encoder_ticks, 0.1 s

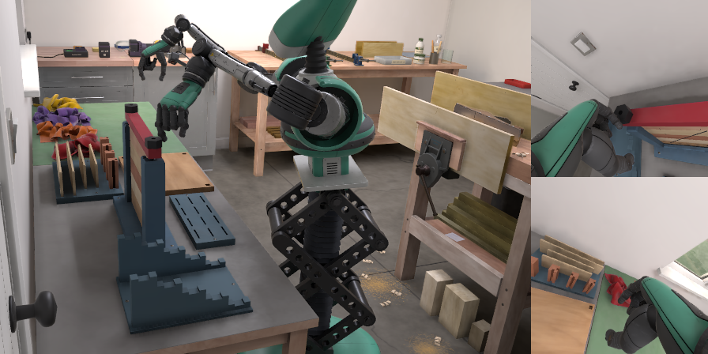R joints 72 60 -28 87 66 -90 11, 569 -408 334, 0 3 -100, 100 2 0, 31, tips 15 15 124, 15 78 125, 7 43 74, -10 40 66, -22 39 59. L joints 137 64 -106 124 78 -106 101, 439 274 329, 1 -1 -100, -65 -76 0, 29, tips 15 -13 124, 17 -72 125, 7 -43 74, -10 -40 66, -21 -39 60. Torso joints 243. Base. Camera 330 1589 737, -9 -93 -36, -100 7 6
2866,2730,1724,3037,2795,1018,2174,31,15,15,124,15,78,125,7,43,74,-10,40,66,-22,39,59,3601,2777,840,3458,2936,842,3195,29,15,-13,124,17,-72,125,7,-43,74,-10,-40,66,-21,-39,60,243,0,0,2048

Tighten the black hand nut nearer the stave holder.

2866,2729,1724,3034,2794,1019,2172,31,15,14,124,15,78,125,7,43,74,-10,40,65,-21,39,59,3602,2822,839,3454,2915,842,3149,32,15,-13,124,14,-78,125,7,-43,73,-10,-40,65,-21,-39,59,243,0,0,2048
